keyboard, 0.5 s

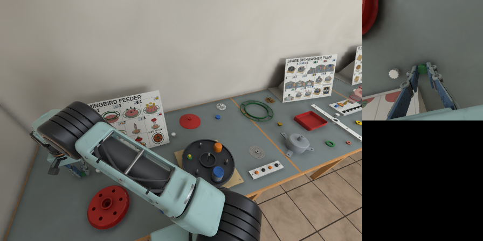R -474 706 352, 0 100 0, -95 0 -32, 23. Base. Camera 727, 0 71 70, 100 0 0

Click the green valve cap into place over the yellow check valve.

> d16 r43 w1 x23
